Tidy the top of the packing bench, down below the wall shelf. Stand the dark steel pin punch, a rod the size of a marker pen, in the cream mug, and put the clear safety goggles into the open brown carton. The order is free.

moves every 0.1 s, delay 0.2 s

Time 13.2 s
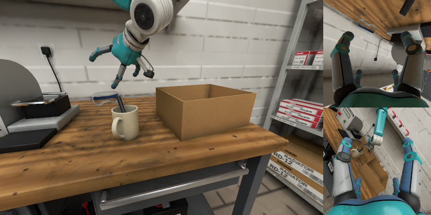C519 R547469270428507569569494572126t500427623i572500623m500572623r428500623e612526205 L456502362439553559513580442126t500570623i569500623m500431623r431500623e431431321

L474498538507495483500e454521503
L473499538506494483500e459521501
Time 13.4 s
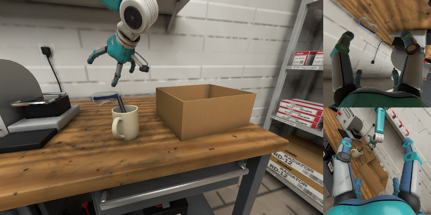C519 R547469270428507569569494572126t500427623i572500623m500572623r428500623e612526205 L450502370443557559525581447126t500570623i569500623m500431623r431500623e422433321

L473498538506493484500
L474498538505493484500
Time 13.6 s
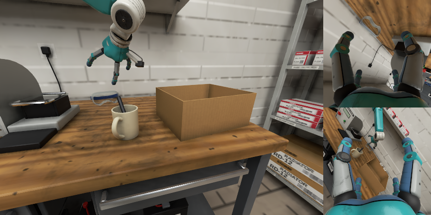C519 R547469270428507569569494572126t500427623i572500623m500572623r428500623e612526205 L444502379448561560538579452126t500570623i569500623m500431623r431500623e413438322

L475500537505493483500
L474503537505493483500
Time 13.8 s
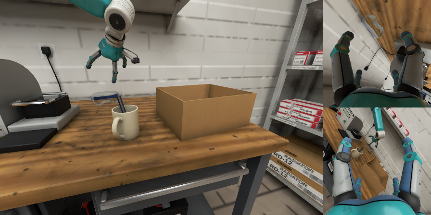C519 R547469270428507569569494572126t500427623i572500623m500572623r428500623e612526206 L439502387452565559550576458126t500570623i569500623m500431623r431500623e407441321

L475509535504493484500
L476516532503492484500e494511502
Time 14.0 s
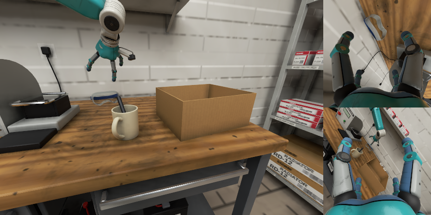C519 R547469270428507569569494572126t500427623i572500623m500572623r428500623e612526205 L433503395457568559562570464126t500570623i569500623m500431623r431500623e404443320

L478521531503491483500
L479525531503491483500
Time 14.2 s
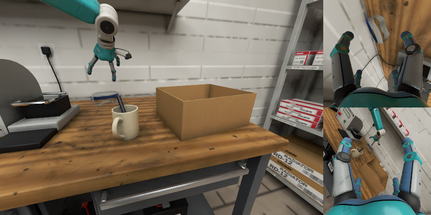C519 R547469270428507569569494572126t500427623i572500623m500572623r428500623e612526206 L428506403462572558572563470126t500570623i569500623m500431623r431500623e402446321

L479528530503492484500
L480528529502493486500
